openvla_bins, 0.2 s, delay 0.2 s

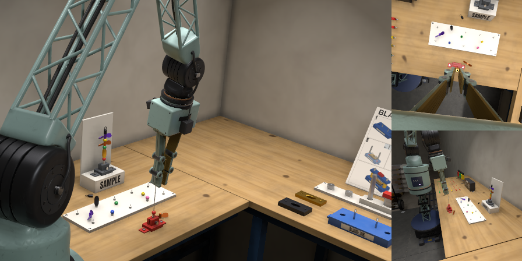R -102 133 1858, -21 88 43, 62 -22 75, 13. Base. Camera 940, 9 -93 -34

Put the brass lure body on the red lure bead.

127 147 135 128 128 128 0 128 128 128
